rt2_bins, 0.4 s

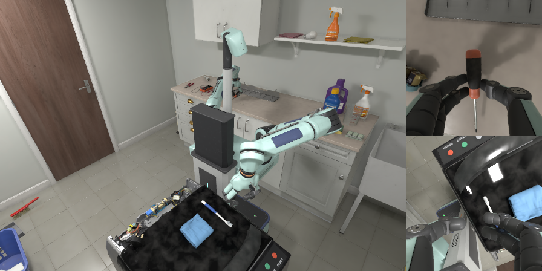R -387 -348 1091, 0 16 -99, -87 49 8, 31, tips 0 -28 159, 15 26 160, -15 25 160. L 805 549 959, 21 8 -97, 17 -98 -4, 20, tips 0 22 176, 15 -21 178, -15 -20 178. Camera -961 -733 1869, 59 60 -54, 69 -73 -6

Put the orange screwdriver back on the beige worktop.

0 128 128 128 128 128 128 205 128 128 128 128 128 128 128 128 128 129 129 124 128 128 128 247 128 128 128 128 128 128 128 128 128
